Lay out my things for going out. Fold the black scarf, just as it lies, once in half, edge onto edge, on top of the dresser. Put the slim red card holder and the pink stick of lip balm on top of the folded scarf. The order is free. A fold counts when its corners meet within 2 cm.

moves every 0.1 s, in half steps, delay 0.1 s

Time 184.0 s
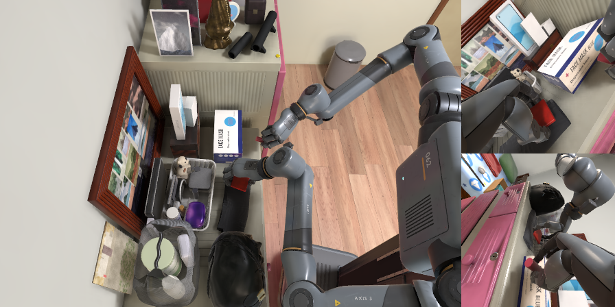C559 R538726395435574514461482410003t516533622i525561624m506545564r486543556e653659437 L517729358488599498594511468047t516484624i527420625m506420625r485421621e549688259

R491496470499496497500 L505482428513494509500e505500419
R484494449498494495500 L503484418513494509500e512502409
R480492432499494493500 L503490418511496508500e519500410
R474490425499492493500 L501500426509498509500
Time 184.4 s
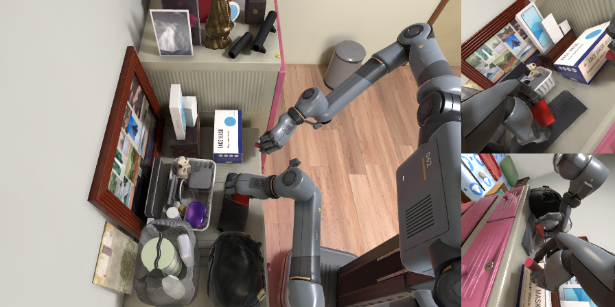C559 R536726387436576511463482409003t516533622i525561624m506545564r486543556e648658438 L518726344481598506594519473047t516484624i527420625m506420625r485421621e550688245

R474492425498490492500 L500510436507498513500
R473494427498492492500 L501518444504498514500
R473498431499494493500 L499522452503500511500
R471506439500494496500 L496522466
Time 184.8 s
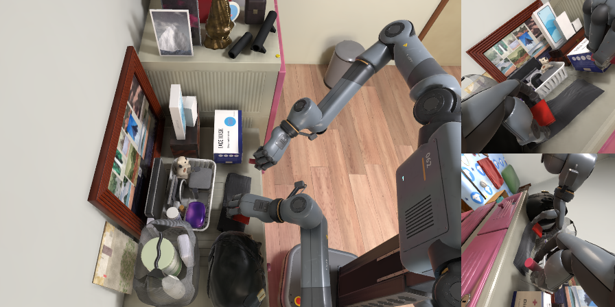C559 R529725370441580507467484407003t516533622i525561624m506545564r486543556e630656438 L517729329472595510592530475047t516484624i527420625m506420625r485421621e558688227

R469510447 L493520483501500503500
R468514453 L491518495
R469516461 L492518502498500499500e496498503
R468518462 L494516503
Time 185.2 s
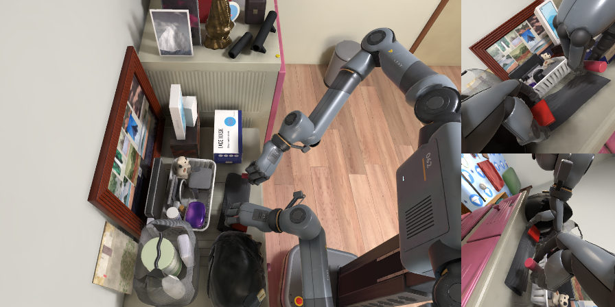C559 R523728359441581506469484406003t516533622i525561624m506545564r486543556e619663435 L516733327471595510592531475047t516484624i527420625m506420625r485421621e559688225

R470516463 L494512503499500497500
R473514465500500500500 L492512502497500489500
R481510472 L488508501496500482500
R490506485 L490506502496500478500
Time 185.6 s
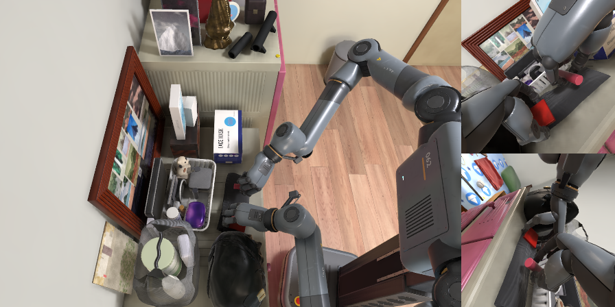C559 R517731352441581506469484406003t516533622i525561624m506545564r486543556e611669432 L514735328478597508594524474047t516484624i527420625m506420625r485421621e558687227

L493506501493500478500
L496502503496500486500
hold
L500502500
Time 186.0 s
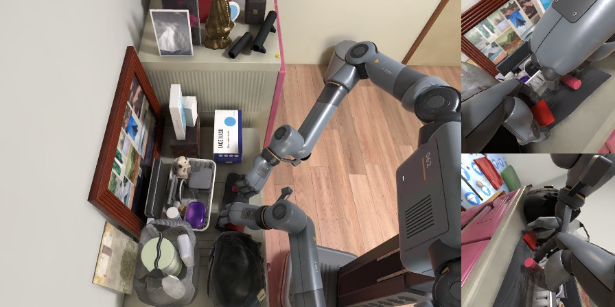C559 R517731352441581506469484406003t516533622i525561624m506545564r486543556e611669431 L514736328488599506596513474047t516484624i527420625m506420625r485421621e556686228

hold
hold
hold
hold
